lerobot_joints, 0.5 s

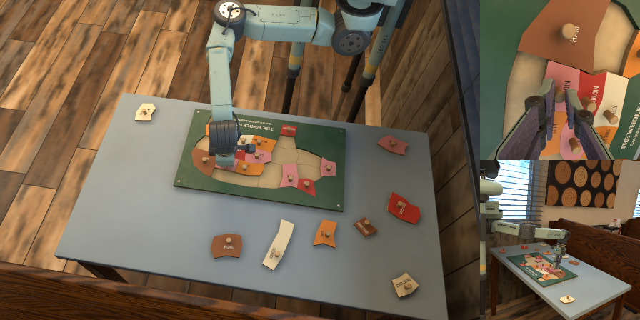R joints 86 96 -98 100 -83 96 -86, 579 -315 47, -26 -3 -97, -95 -15 26, 12. Torso joints 605. Base. Camera 1175 -182 1069, -51 -8 -86, -16 99 0
{"j1.pos": 85.6, "j2.pos": 96.5, "j3.pos": -98.3, "j4.pos": 99.8, "j5.pos": -83.5, "j6.pos": 95.9, "j7.pos": -85.7, "grip.pos": 10, "t1.pos": 605.3, "forward.pos": 0.0, "left.pos": 0.0, "turn_left.pos": 0.0}

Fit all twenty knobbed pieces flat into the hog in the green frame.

{"j1.pos": 85.8, "j2.pos": 96.4, "j3.pos": -98.4, "j4.pos": 100.0, "j5.pos": -83.6, "j6.pos": 95.7, "j7.pos": -85.6, "grip.pos": 23, "t1.pos": 605.3, "forward.pos": 0.0, "left.pos": -0.1, "turn_left.pos": 0.0}
